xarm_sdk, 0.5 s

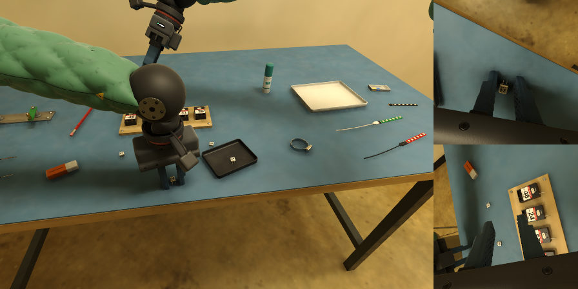R 714 11 149, -30 54 -79, 90 -11 -42, 30. L 472 -11 13, 0 0 -100, -12 99 0, 22. Camera 143 -21 406, 71 -18 -67, -25 -97 0
right.set_servo_cartesian([713.8, 10.8, 148.6, -152.0, -26.9, 69.4])
right.set_gripper_position(236)
left.set_servo_cartesian([471.6, -11.2, 13.0, 179.9, 0.2, -173.1])
left.set_gripper_position(172)

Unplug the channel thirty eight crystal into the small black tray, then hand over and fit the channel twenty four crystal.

right.set_servo_cartesian([714.0, 10.7, 148.5, -151.9, -26.8, 69.3])
left.set_servo_cartesian([471.7, -11.3, 12.6, 179.9, 0.2, -173.1])
left.set_gripper_position(2)
